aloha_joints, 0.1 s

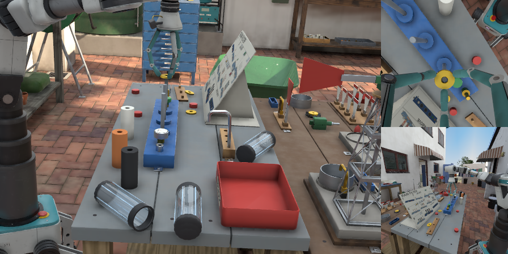R joints 125 58 -113 104 -75 89 133, 491 -250 178, -1 0 -100, 0 100 0, 37, tips 0 -25 199, 22 12 199, -22 12 199. Torso joints 281. Base. Camera -60 -1663 574, 39 85 -36, 92 -40 6
[2.187, 1.014, -1.979, 1.822, -1.302, 1.552, 2.324, 0.21, 0.000, -0.025, 0.199, 0.022, 0.012, 0.199, -0.022, 0.012, 0.199, 0.281, 0.000, 0.000, 0.000]

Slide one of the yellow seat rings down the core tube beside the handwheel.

[2.135, 1.019, -1.996, 1.834, -1.338, 1.500, 2.329, 0.19, 0.000, -0.023, 0.199, 0.020, 0.010, 0.198, -0.019, 0.011, 0.199, 0.281, 0.000, 0.000, 0.000]
